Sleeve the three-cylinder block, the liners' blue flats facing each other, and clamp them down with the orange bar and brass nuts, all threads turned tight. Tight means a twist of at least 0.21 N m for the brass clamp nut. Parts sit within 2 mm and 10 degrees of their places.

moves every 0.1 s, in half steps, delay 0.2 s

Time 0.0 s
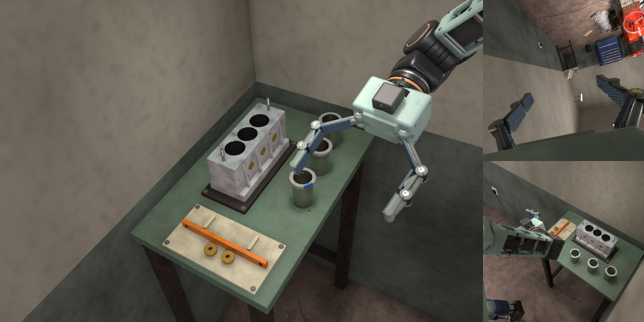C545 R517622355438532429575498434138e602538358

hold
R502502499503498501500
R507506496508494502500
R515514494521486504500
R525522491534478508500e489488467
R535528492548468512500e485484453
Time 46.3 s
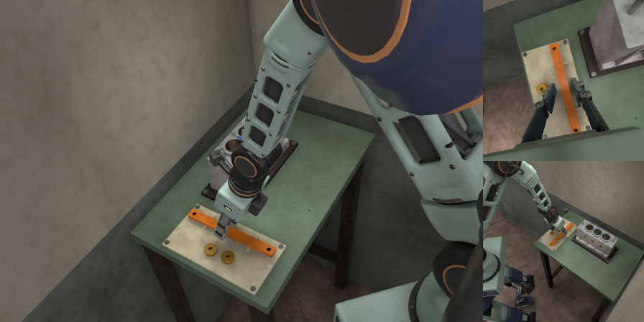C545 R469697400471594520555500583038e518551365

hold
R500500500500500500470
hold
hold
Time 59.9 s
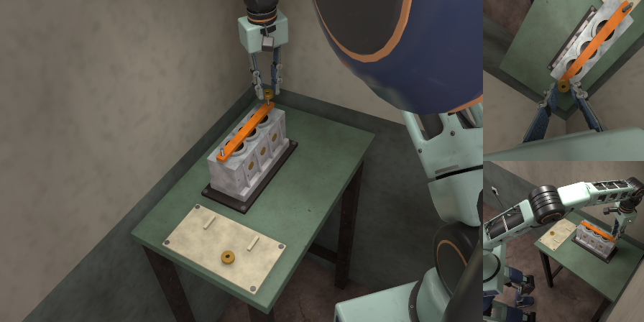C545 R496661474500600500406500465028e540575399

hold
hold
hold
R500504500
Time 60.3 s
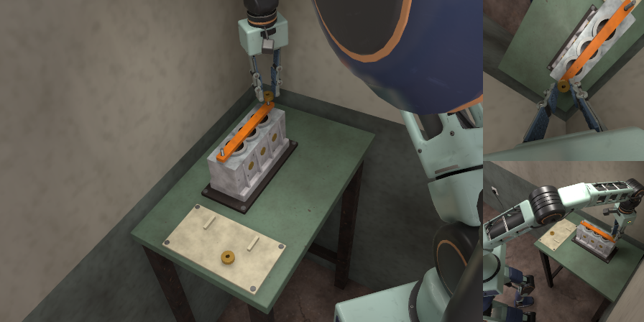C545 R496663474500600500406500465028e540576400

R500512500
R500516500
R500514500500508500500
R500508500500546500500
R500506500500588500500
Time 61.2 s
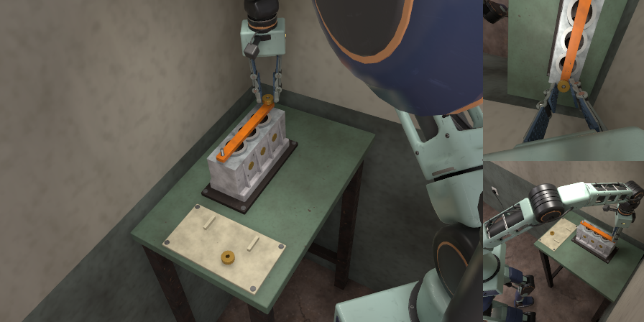C545 R496665474500600500402500518028e538576399

R502506499500612500500
R502506499499612498500
R503506498499612498500
R503506498499612498500
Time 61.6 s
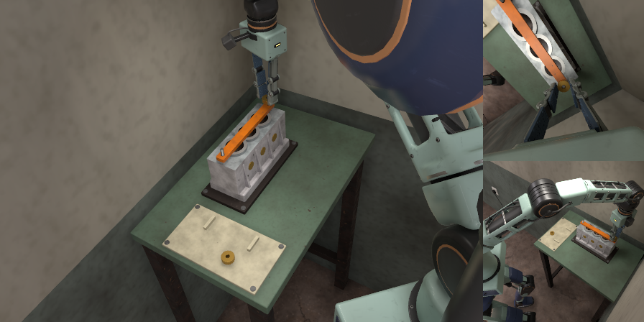C545 R496665474500600501448499585028e534574397

R503506498499612498500
R503506498499614498500
R503506496499612498500
R504506495499614498500
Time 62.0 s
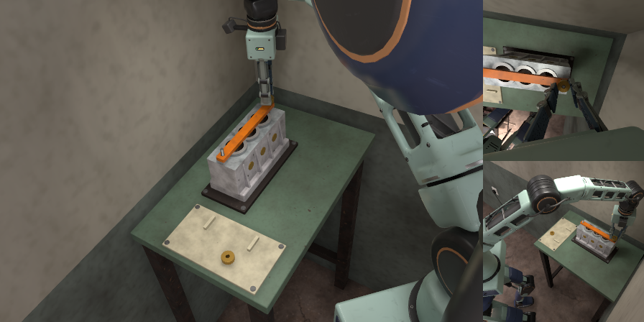C545 R496665474500600501527499596028e530574395

R504506495498612501500
R504506495500612500500
R502506495497612499500
R502506495497612499500
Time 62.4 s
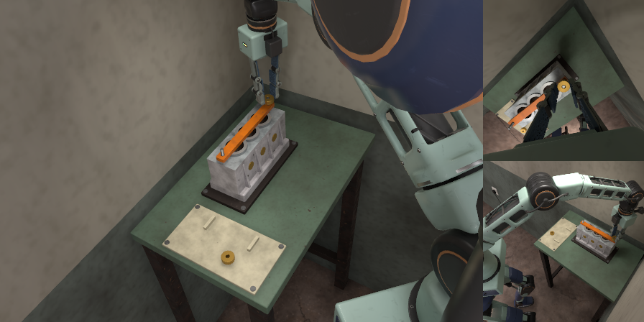C545 R496665474500600501590500544028e526574394

R502506495497612499500
R502506495497612499500
R500506496500612500500
R500506496500612500500
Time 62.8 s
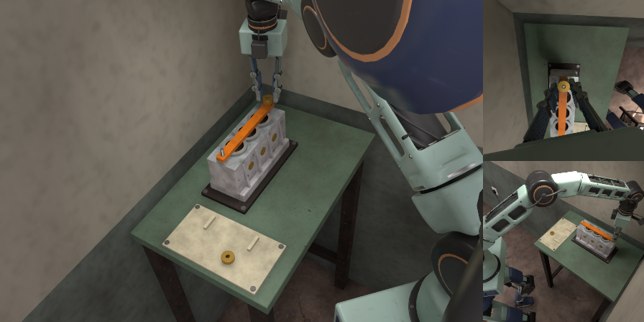C545 R496665474500600501593500463028e522575392

R500506496498612501500
R500506496498612501500e475512491
R498506497500612500500
R498506497499612498500
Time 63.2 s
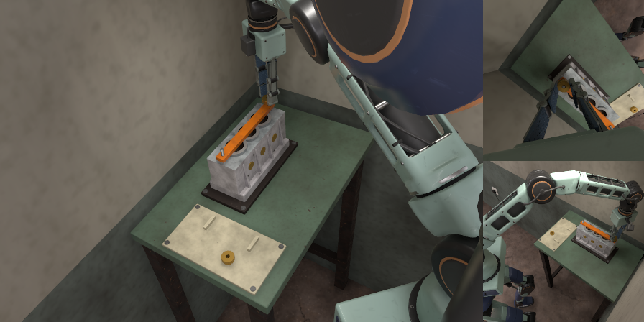C545 R496665474500600501535501406028e518576391

R499506498499614498500
R499506498500612500500
R499506498500610500500
R500506500500602500510
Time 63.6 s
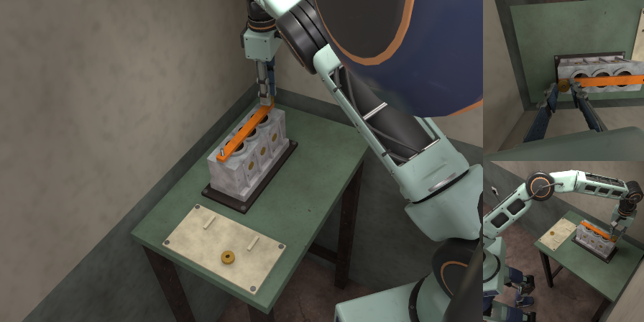C545 R496665474501600501454501411028e514578389

R500506500500564500500
R500504500500516500500
R499498498500458500500
R500498500500412500500
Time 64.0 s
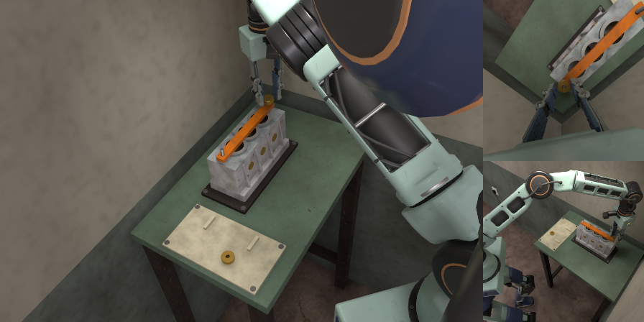C545 R496666474501600501409501460038e511580388

R500500500499392498500
R500500500499390498500
R500498500498388501500
R500498500498388501500
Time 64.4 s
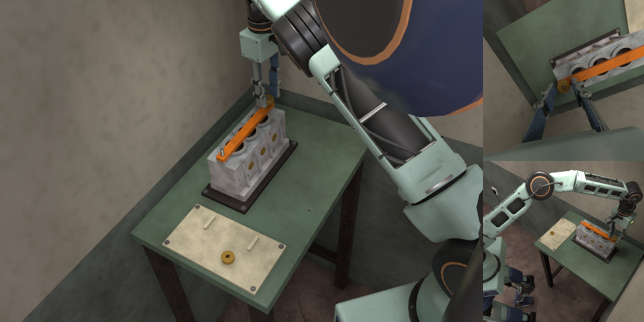C545 R496666474501600501441501419038e513578389

R500500500500390500500
R500502500500388500500
R500500500500388500500
R501500502500390500500
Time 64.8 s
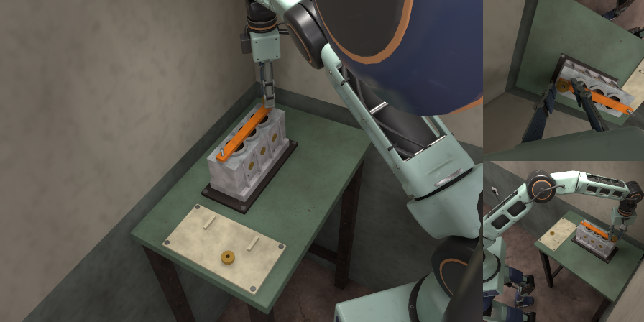C545 R496666474501600500521500402038e517577390

R500500500498390501500
R500500500498388501500e513498507
R500500500500390500500
R499500498500390500500
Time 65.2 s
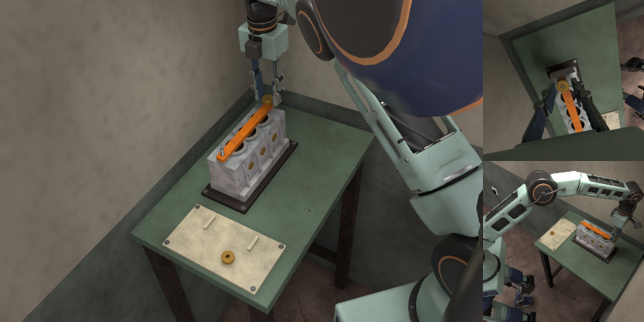C545 R496666474501600500587500450038e521575392

R500500500500390500500
R501500502500390500500
R499500498500388500500
R500500500500388500500
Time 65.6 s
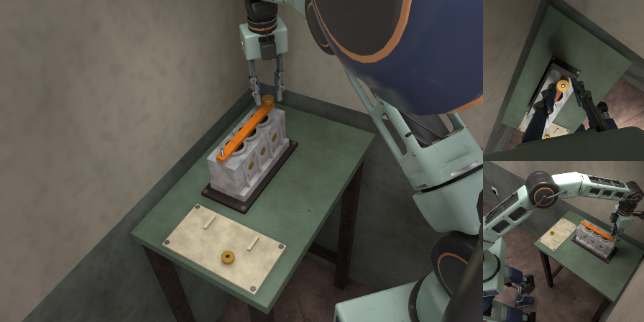C545 R496666474501600501595499530038e525574393

R500500500500390500500
R500500500499390498500
R500500500499390498500
R500500500498390501500
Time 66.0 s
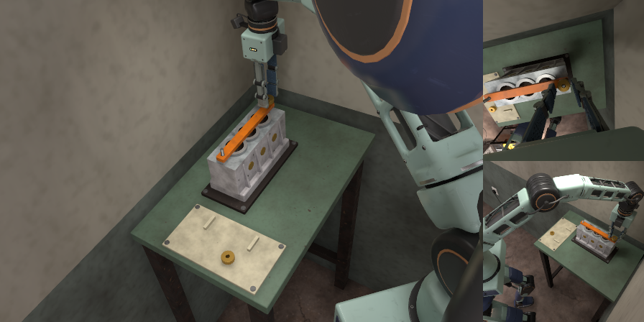C545 R496666474500600501541499591038e529574395

R500500500498388501500
R500500500500390500500
R500500500500390500500
R500500500500390500500
